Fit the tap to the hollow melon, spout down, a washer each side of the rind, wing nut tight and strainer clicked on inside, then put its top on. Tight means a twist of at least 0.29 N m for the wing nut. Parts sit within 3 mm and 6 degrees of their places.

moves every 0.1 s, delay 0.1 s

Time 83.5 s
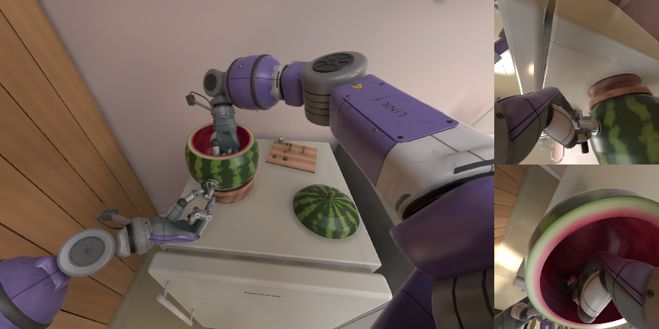C541 R481580338493534406525592531000t521544580i517547624m506544574r490540566e536526328 L476586318562471573452412506008t527471624i516441625m507455562r490457556e398566221 E467541

R499501498i500496498 L500501500495496489500t495485496i502511496
L500501499495496489500
R499500498 L500501499496496489500
Ri500497499 L499501499496496491500t498484496i501510497
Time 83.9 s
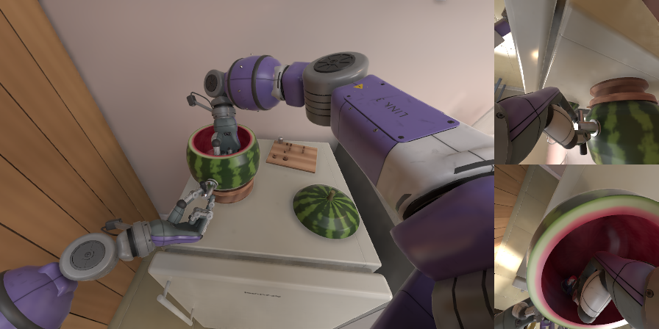C541 R482580337493534406525592531000t521544580i518545624m506544574r490540566e536526328 L476585318552467578438422509009t524472625i516441625m507455562r490457556e400573217 E467541

L499500499497497493500
Lt500482495i501509497
Ri500498499
Ri500499499
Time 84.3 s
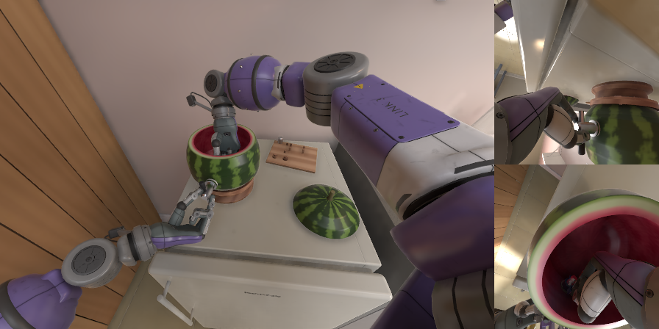C541 R482580337493533406524592531000t521544580i518545624m506544574r490540566e536526328 L476585318547466581431428509009t523472625i516441625m507455562r490457556e401574216 E467541

hold
hold
Ri500498499 L500500500498499497500
R498501499 L501500499497498494500
R498502499 L502499499495497491500
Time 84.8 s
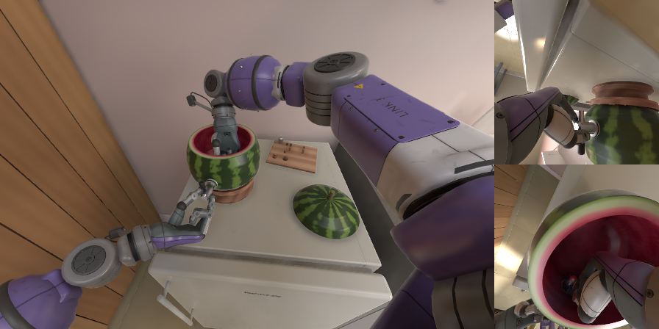C541 R482580337493534406525592531000t521544580i518545623m506544574r490540566e536526328 L476585318546466582430430510009t523472625i516441625m507455562r490457556e401575216 E467541

R497503499i500501500 L502498499494496489500
Ri499502500 L502498498493496489500
R496503499i499504501 L502498498493497488500
L502498498493497488500
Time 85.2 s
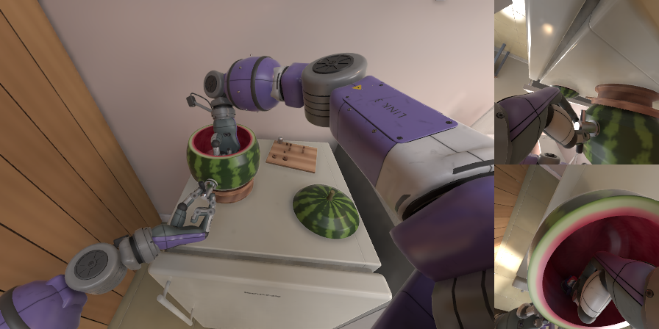C541 R481581338493533406524592531000t521544580i518544623m506544574r490540566e536527328 L476584318535467588419443512008t523472625i516441625m507455562r490457556e403577215 E467541

R495502499i499505501 L502499497492497487500
R494502499i499506502 L502499497491498487500
L502499497491498487500t500484495
R494503499i499506501 L502499497491498487500i501507498
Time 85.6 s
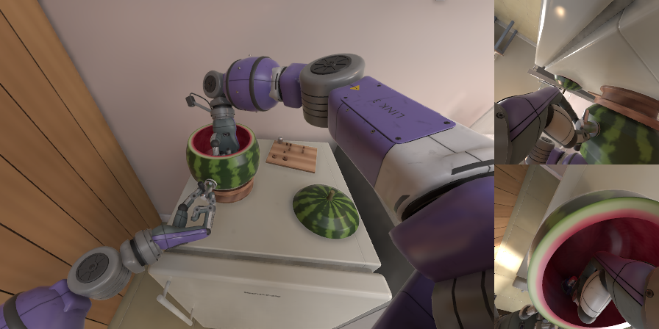C541 R481581338493533406525592531000t521544580i518544623m506544574r490540566e535527328 L476584319527472592410458514008t523472625i516443624m507455562r490457556e404579214 E467541

R494503499i499504501 L502499497492498487500
R493503499i499505501 L502499497492499487500t500483495
L503499497491499487500
R493503499i499506501 L503499497492500489500
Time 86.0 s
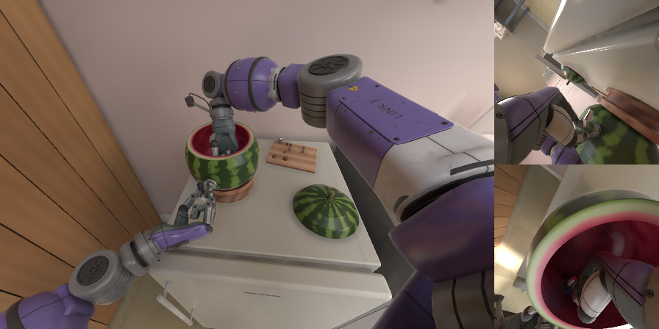C541 R480581338494533406525592531000t521544580i518544623m506544574r490540566e534527328 L475584319520478596404476514006t524471625i516445624m507455562r490457556e405582212 E467541

Ri498507502 L503499497494500492500i500503499
Ri498508502 L503499497496500495500t500483494
Ri498509502
Ri498509502 L503500497500501499500t493487496i501506498
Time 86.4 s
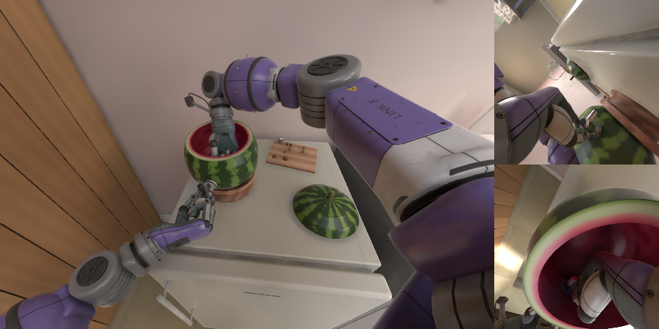C541 R480581338493533406525592531000t521544580i518545624m506544574r490540566e534527328 L475583319516484597402487514002t524468624i517448623m507455562r490457556e406582212 E467541

Ri498510502 Li501505498
Ri498511502
hold
Ri498512503
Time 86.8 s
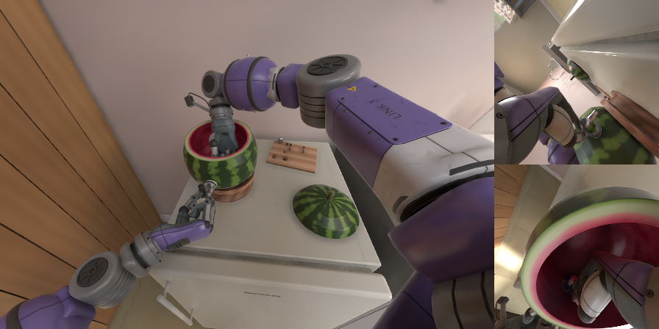C541 R480581338493533406525592531000t521544580i518546624m506544574r490540566e534527328 L475584318517484597402487515001t521468624i517450623m507455562r490457556e406583212 E467541

R495503498 L502499498
R496503498i497513503
R497502498i497514503
R498502498i497514503 L501498498
R500502498i497515503 Lt496486496i501506498
R500502498 L501498499
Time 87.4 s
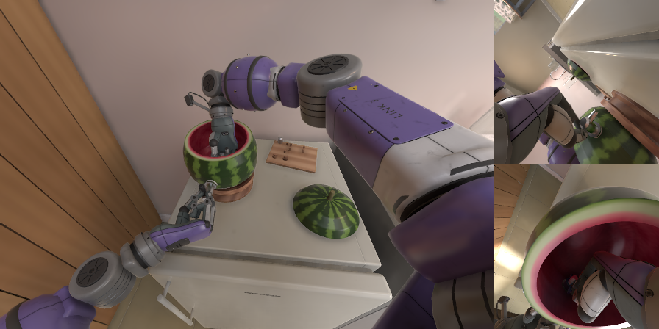C541 R480580338493533406524592531000t521544580i517548624m506544574r490540566e534527328 L476583318517484597402487515000t521467624i517449623m507455562r490457556e406582212 E467541

R501502497i497515503 L501498499t496489497i501506498
R501502497 L500498499t496492498i501505499m500500501
R502502498 Lt496496499i500501500m500501502r500500501
R502502498 L500499499m500501503r500501502
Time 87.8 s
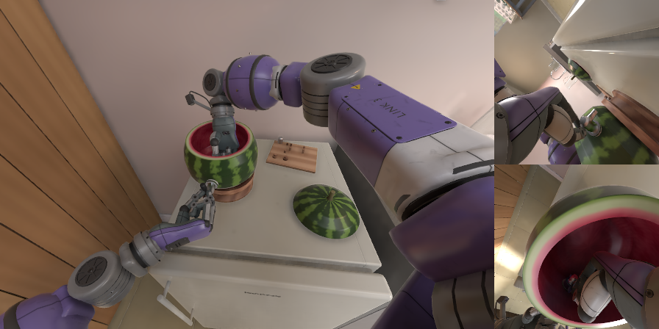C541 R481580338493534406524592531000t521544580i517550625m506544574r490540566e535526328 L476583318517484597402488515000t519464623i517447624m507455563r490457556e406582212 E467541

R502502498 Lt497495499i501504499m500501503r500501503
hold
R501502499 L500500500m500500502r500500502
Ri498511502
